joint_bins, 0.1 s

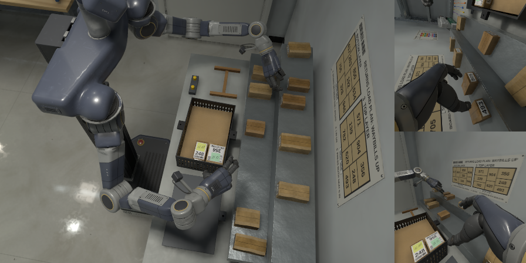R joints 73 39 -50 93 100 -85 -23, 455 -240 313, -1 71 -71, 81 42 42, 91, tips 15 -6 124, 23 99 126, 7 100 125, -10 40 66, -21 39 60. L joints 45 56 -55 69 84 -62 -105, 656 223 248, 70 -4 -71, 2 100 -4, 70, tips 15 -4 124, 23 -89 126, 6 -90 125, -10 -40 66, -21 -39 59. Torso joints 653. Base. Camera 448 -649 1312, -8 47 -88, 98 18 0

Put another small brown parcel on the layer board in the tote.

128 128 128 128 128 128 128 241 128 128 128 128 128 128 128 128 128 128 128 128 128 128 128 125 129 133 116 131 132 113 187 128 128 128 128 128 128 128 128 128 128 128 128 128 128 128 128 128 128 128
